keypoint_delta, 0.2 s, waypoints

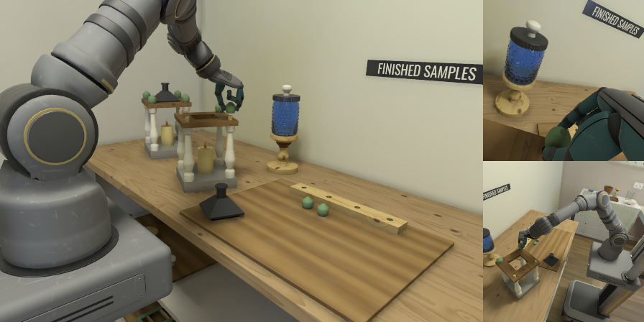R -27 150 955, 0 94 34, 100 -1 2, 12, tips 12 23 104, 13 57 105, 6 38 52. Base. Camera 1199, 1 30 95, 100 -2 0

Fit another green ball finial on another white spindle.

R500510500512500502489500502t501510497i501490498m500500500 B500500500
